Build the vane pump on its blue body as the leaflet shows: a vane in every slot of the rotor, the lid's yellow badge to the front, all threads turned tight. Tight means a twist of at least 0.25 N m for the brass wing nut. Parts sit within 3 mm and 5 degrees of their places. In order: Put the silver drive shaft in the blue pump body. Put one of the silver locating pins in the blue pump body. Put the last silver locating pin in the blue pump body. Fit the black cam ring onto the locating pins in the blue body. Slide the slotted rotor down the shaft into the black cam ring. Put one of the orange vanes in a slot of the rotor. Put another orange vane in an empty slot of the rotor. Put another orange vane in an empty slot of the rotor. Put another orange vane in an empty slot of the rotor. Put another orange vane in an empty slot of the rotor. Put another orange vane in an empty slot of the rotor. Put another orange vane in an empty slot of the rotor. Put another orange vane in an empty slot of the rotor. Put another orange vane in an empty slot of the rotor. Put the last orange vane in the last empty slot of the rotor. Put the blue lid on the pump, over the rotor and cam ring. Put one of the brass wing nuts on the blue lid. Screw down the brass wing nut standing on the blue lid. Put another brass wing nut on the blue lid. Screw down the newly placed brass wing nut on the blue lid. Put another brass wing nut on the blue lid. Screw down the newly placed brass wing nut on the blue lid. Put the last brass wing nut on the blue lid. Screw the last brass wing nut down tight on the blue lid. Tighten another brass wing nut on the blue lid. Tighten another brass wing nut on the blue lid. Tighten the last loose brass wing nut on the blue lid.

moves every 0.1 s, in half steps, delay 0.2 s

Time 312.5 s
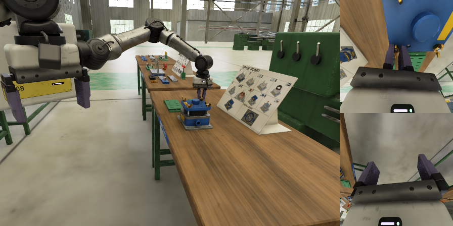C521 R450533338500600500428500430094e374499313 L545579516500600501400500508015e480496549

L493506496501564503500
L496502498500496500500
hold
hold
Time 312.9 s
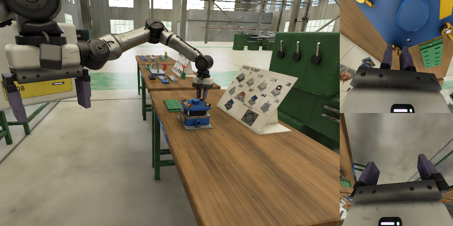C521 R451533339500600500428500430094e374499313 L546579517501600502413500550022e480497550

hold
hold
L497500492498526504500
L496496489496552505500
L495496487496564503500
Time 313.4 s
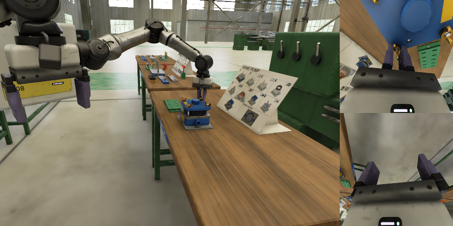C521 R450533339500600500428500430094e374499313 L546579517501600502407501538016e480497550

L495496487497562501500
L497502496500492500500
hold
hold
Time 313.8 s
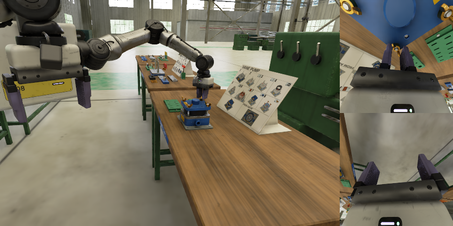C521 R451533339500600500428500430094e374499313 L546579517501600501428499570023e480498550

hold
hold
L494500486495518502496
L493498479494532504500
